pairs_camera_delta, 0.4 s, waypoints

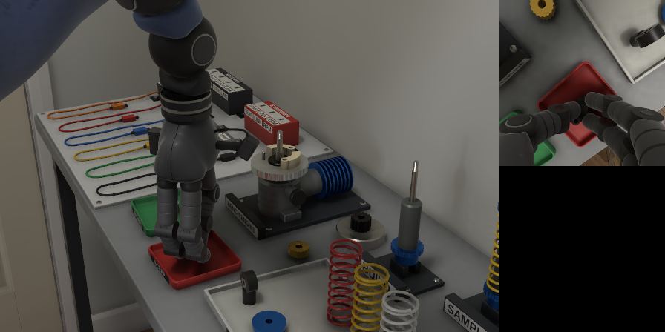R -71 97 919, 2 89 45, -29 43 -85, 3, tips 0 -13 177, 15 13 178, -15 12 179. Camera 529, -1 -90 -45

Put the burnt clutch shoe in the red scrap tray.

position x=+0 y=+5 z=+2 grip=-3 thumb thumb_x=+0 thumb_y=+12 thumb_z=-5 index index_x=+0 index_y=-7 index_z=-2 middle middle_x=+0 middle_y=-10 middle_z=-4
